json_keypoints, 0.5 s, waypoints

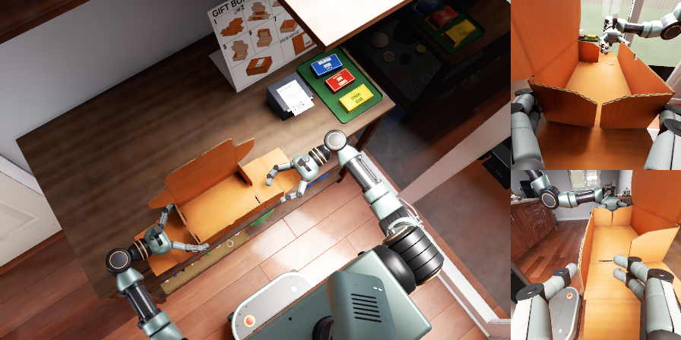R 421 -176 901, -4 96 -29, 100 4 0, 51, tips 0 -35 145, 12 33 147, -12 33 147. L 485 99 901, 2 -96 -29, -100 -3 1, 126, tips 0 88 136, 12 -79 141, -12 -79 142. Base. Camera 158 93 2089, 28 -20 -94, -56 -83 1
{"right": {"points": [426.0, -290.8, 935.3, 385.7, -177.5, 900.6, 456.6, -174.6, 900.4], "thumb": [0.0, -34.9, 145.3], "index": [11.5, 33.2, 146.5], "middle": [-11.5, 33.2, 146.9]}, "left": {"points": [482.3, 214.3, 936.3, 412.0, 97.5, 902.2, 558.0, 101.4, 900.5], "thumb": [0.0, 88.2, 135.7], "index": [11.5, -79.3, 141.3], "middle": [-11.5, -79.2, 142.1]}, "base": [0.0, 0.0, 0.000]}

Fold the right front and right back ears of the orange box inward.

{"right": {"points": [482.8, -271.9, 933.7, 440.0, -158.7, 898.9, 515.9, -155.6, 898.6], "thumb": [0.0, -37.5, 145.3], "index": [11.5, 35.6, 146.5], "middle": [-11.5, 35.8, 146.9]}, "left": {"points": [482.7, 215.2, 932.5, 412.3, 98.4, 899.1, 558.3, 102.6, 895.9], "thumb": [0.0, 69.5, 144.0], "index": [11.5, -73.5, 143.5], "middle": [-11.5, -50.2, 150.1]}}
